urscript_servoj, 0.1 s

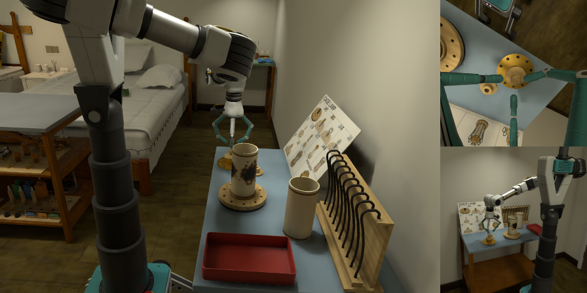R joints 70 -15 -112 81 72 -72 16, 379 281 75, 0 0 -100, 4 100 0, 45, tips 0 -29 167, 25 14 168, -25 15 168. Torso joints 493. Base. Camera 338 -847 601, 0 91 -42, 100 2 2
servoj([1.2157, -0.2696, -1.9461, 1.4137, 1.2507, -1.2556, 0.2732])
rq_move(189)
set_thumb([0.000, -0.029, 0.167])
set_index([0.025, 0.014, 0.168])
set_middle([-0.025, 0.015, 0.168])
set_torso([0.493])
set_base([0.000, 0.000, 0.0000])

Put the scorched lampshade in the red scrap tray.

servoj([1.3308, -0.1414, -1.8751, 1.6444, 1.3005, -1.3264, 0.3292])
rq_move(176)
set_thumb([0.000, -0.033, 0.175])
set_index([0.029, 0.016, 0.175])
set_middle([-0.029, 0.016, 0.175])
set_base([0.000, 0.000, 0.0002])
